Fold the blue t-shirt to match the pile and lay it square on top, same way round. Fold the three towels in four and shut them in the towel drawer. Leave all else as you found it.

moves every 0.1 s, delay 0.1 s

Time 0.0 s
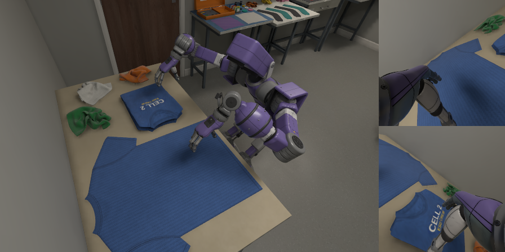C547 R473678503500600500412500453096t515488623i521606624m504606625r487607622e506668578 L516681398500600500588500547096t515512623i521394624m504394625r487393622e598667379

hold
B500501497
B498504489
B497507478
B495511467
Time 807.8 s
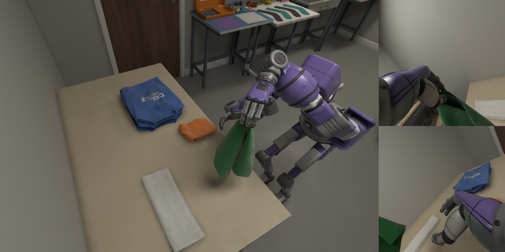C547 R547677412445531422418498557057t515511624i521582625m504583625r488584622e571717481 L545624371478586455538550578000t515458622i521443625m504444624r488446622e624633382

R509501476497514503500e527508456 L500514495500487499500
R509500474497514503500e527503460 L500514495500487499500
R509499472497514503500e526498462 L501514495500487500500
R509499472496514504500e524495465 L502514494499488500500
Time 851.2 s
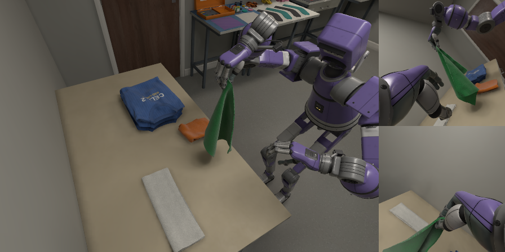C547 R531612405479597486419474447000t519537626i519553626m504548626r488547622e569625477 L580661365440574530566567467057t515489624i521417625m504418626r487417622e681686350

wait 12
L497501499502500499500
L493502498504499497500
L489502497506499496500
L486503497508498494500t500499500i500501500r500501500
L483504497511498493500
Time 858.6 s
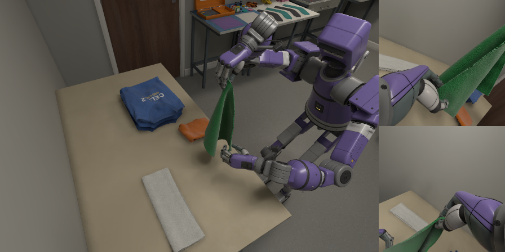C547 R531612405479597486419474447000t519537626i519553626m504548625r488547622e569625477 L545683391475534591596500526022t516469623i521433625m504431625r488431622e650692366

Lt500501500i500500501r500505500
Lt501492498i500505499m500503499r500507500
Lt500502500i500501500m500502500r500500499
Lt500503501i500501500m500501500r500500499
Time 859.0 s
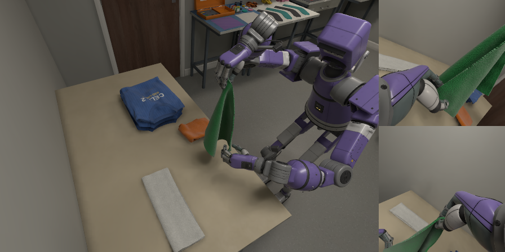C547 R531612405479597486419474447000t519537626i519553626m504548625r488547622e569625477 L545683391475534591596500526023t515471624i521433626m504432626r488434622e650692366

Lt500499500i500502500m500501500r500503500
Lt500500501i500501500m500502500r500501501
Lt500495499i500503499m500502499r500504500
Lt499501500i500501500m500502500r500501500
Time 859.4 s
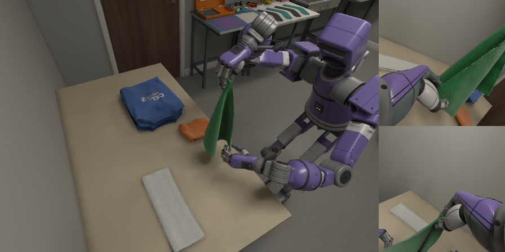C547 R531612405479597486419474447000t519537626i519553626m504548625r488547622e569625477 L545683391475534591596500526017t516468624i521437625m504435625r488437622e650692366

L501500500t500498500i500501500m500501500r500504500
Lt501491498i500505499m500502500
Lt502482494i500509497m500505498
Lt502482493i500510497m500506498r500502500
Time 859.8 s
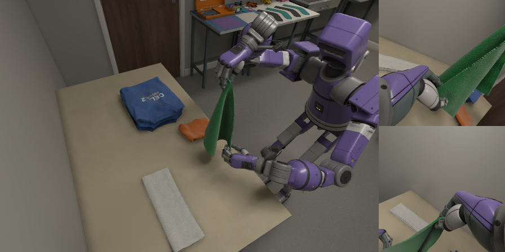C547 R531612405479597486419474447000t519537626i519553626m504548625r488547622e569625477 L545683391475534591596500526008t516462623i521441624m504438625r488441622e651692366

hold
Lt501489496
Li499508497m500503499r500501500
Lt501488495r500501500
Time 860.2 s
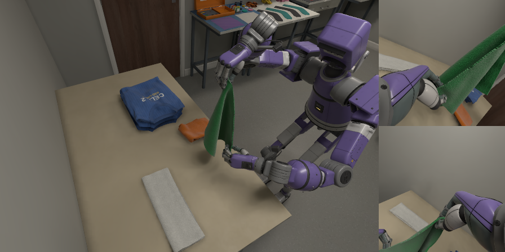C547 R531612405479597486419474447000t519537626i519553626m504548625r488547622e569625477 L545683391475534591596500526001t516458621i521442624m504441624r488443622e651692366

Li499509497m500504499r500502500
L501500500
hold
Lt501487495i500510497
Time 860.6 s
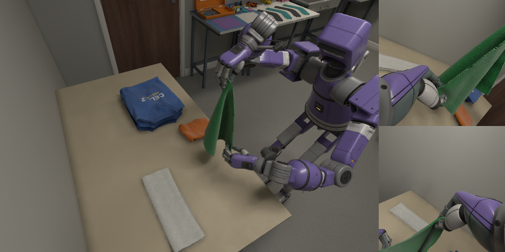C547 R531612405479597486419474447000t519537626i519553626m504548625r488547622e569625477 L546683391475534591596500526001t516458622i521442624m504442624r488444622e651692366

hold
Lm500504499r500501500
Lt501486495
Li499510496r500501500
Lt501486494i499511496m500505498r500501500
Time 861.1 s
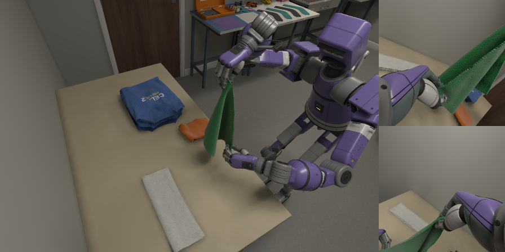C547 R531612405479597486419474447000t519537626i519553626m504548625r488547622e569625477 L546683391475534591596500526001t516458622i522442625m504442624r488445622e651692366

Lt501486494r500501500
hold
Lm501505498
hold
L501498498499499500500
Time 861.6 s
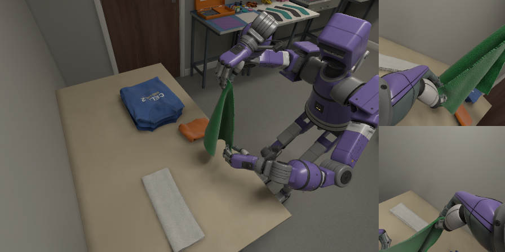C547 R531612405479597486419474447000t519537626i519553626m504548625r488547622e569625477 L546683391475534591596500526000t516458622i521442625m504442624r488446622e651692366

R501500501500501500500 L504495495497499499500t501485494
R501500502 L508491490494498499500e508491487
R502500504 L512487485492498499500
R503501505500501500500 L515482481489497498500i499512496r500501500
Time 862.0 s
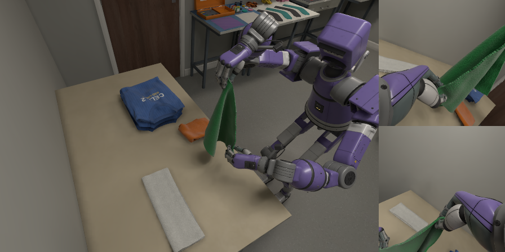C547 R532612406478597486419474447000t519537626i519553626m504548625r488547622e569625478 L548681388474540588596501528000t516457622i521442625m504442625r488446622e652690363

R503502507 L517478478486496497500
R503502508500501500500 L519473476483495496500m500506498
R504502508500501500500 L520473476483495496500
R505503508500502500500 L520471477483495497500
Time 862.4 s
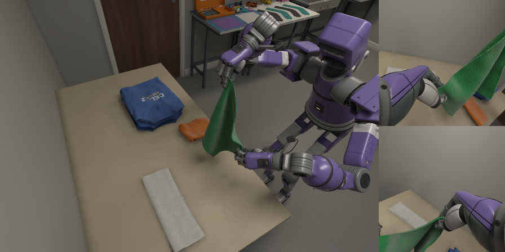C547 R533612408478597486418474448000t519537626i519553626m504548625r488547622e568626480 L554674380471555578594502533000t516458623i521443625m504442625r488447622e657683355

R505503509 L519471479483495497500t501484493i499512495r500501500
R504503510 L517471482483495496500
R504504511500502499500 L517469483482495496500
R505505511 L516470485483496496500
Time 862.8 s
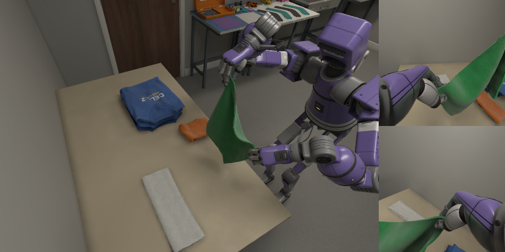C547 R535614412478596486417474450000t519537626i519553626m504548625r488547622e567628482 L562661370469576558592507540000t516458623i521443625m504443625r488448622e661672348

R505505511500502500500e497502512 L515470486483495496500e499483494
R505506511501502500500e497500514 L514470488483495496500e499471492
R505507511500503500500e497500514 L514468490482495496500e499466492
R506507511e498501514 L514466491482495496500e499478495
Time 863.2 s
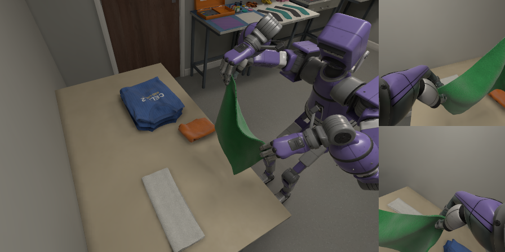C547 R536616416477596487416474453000t519538626i519553626m504548625r488547622e566629487 L568651364470587538589512543000t516458623i521443625m504442625r488448622e660662344

R506508510e498501513 L512468494483496497500e492472499
R507508509501501499500e499500512 L510467496483496496500
R508509507e499500511 L510466497483495496500
R508508507500500500500e499500512 L509469499484495497500
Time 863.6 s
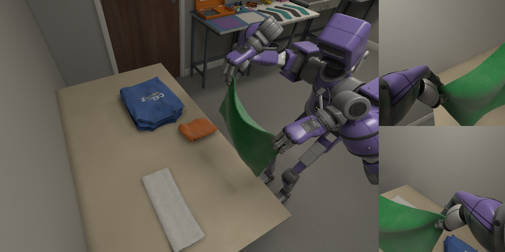C547 R540620421477597488415474455000t519538626i519553626m504548625r488547622e565630493 L574636360473596510587520545000t516458623i521443625m504442625r488448622e658649343

R506507506e499502511 L508472500486496497500
R505507504e499501510 L506479501490497497500
R504506502e501497508 L504483501492498498500
R503503502 L502489500495498500500
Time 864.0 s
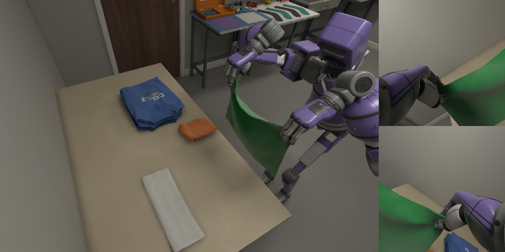C547 R542622423477596487415474454000t519538626i519553626m504548625r488547622e564631497 L577625359476597491585525546000t516458623i521443625m504442625r488448622e654638345

L501497500
L500496501499500500500
hold
L500501500
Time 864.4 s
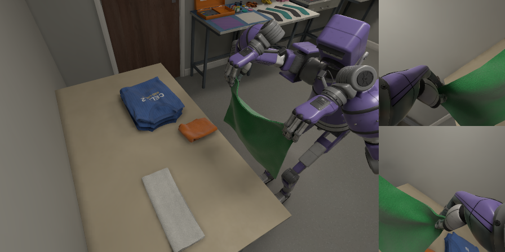C547 R543623423477596487415474454000t519538626i519553626m504548625r488547622e564630499 L577623359477597488585526546000t516458623i521443625m504442625r488448622e653636345

hold
hold
hold
hold
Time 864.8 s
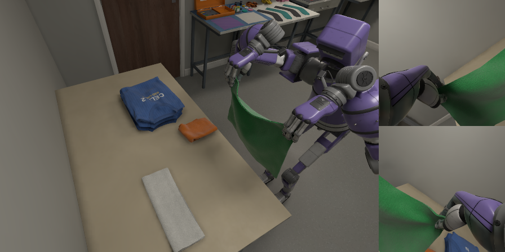C547 R543623423477597487415474454000t519538626i519553626m504547625r488547622e564630499 L577623359477597488585526546000t516458623i521443625m504442625r488448622e653636345

hold
hold
hold
hold
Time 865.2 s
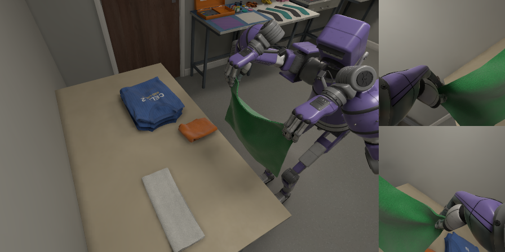C547 R543623423477597487415474454000t519538626i519553626m504547625r488547622e564630499 L577623359477597488585526546000t516458623i521443625m504442625r488448622e653636345

hold
hold
hold
hold
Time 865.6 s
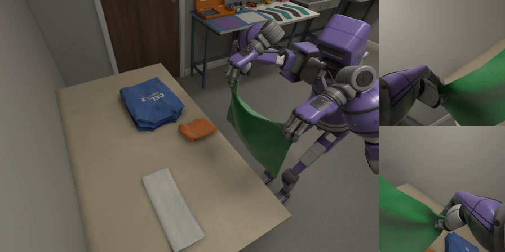C547 R543623423477597487415474454000t519538626i519553626m504547625r488547622e564630499 L577623359477597488585526546000t516458623i521443625m504442625r488448622e653636345

hold
hold
hold
hold
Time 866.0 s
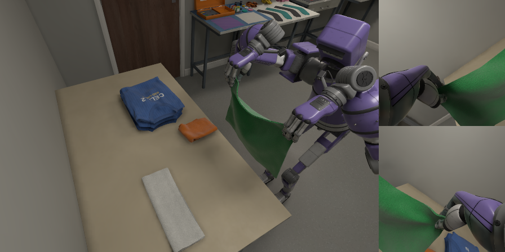C547 R543623423477597487415474454000t519538626i519553626m504547625r488547622e564630499 L577623359477597488585526546000t516458623i521443625m504442625r488448622e653636345

hold
hold
hold
hold
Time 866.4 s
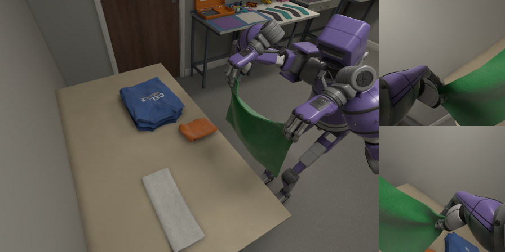C547 R543623423477597487415474454000t519538626i519553626m504547625r488547622e564630499 L577623359477597488585526546000t516458623i521443625m504442625r488448622e653636345

hold
hold
hold
hold
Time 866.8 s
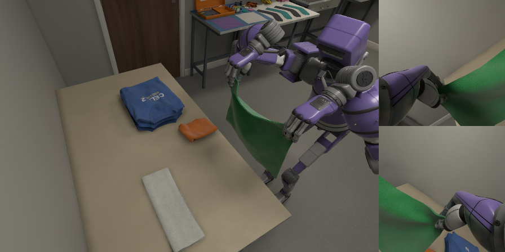C547 R543623423477597487415474454000t519538626i519553626m504547625r488547622e564630499 L577623359477597488585526546000t516458623i521443625m504442625r488448622e653636345

hold
hold
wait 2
R500504500 L501504500
R500510501501500499500e500501506 L501510499e509501496
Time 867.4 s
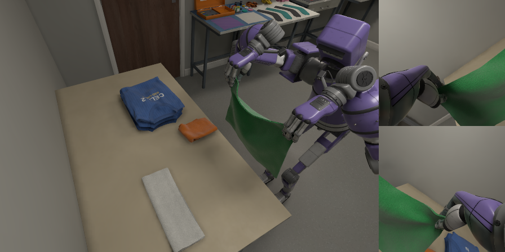C547 R543623423477597487415474454000t519538626i519553626m504547625r488547622e564630499 L577623359477597488585526546000t516458623i521443625m504442625r488448622e653636345

R500517501e500501511 L501517499501500499500e513504494
R500521502501500498500e499505511 L502521498501500498500e512506494
R501529502501500498500e498512510 L503529499501500497500
R500534502501500497500 L503534498502500497500
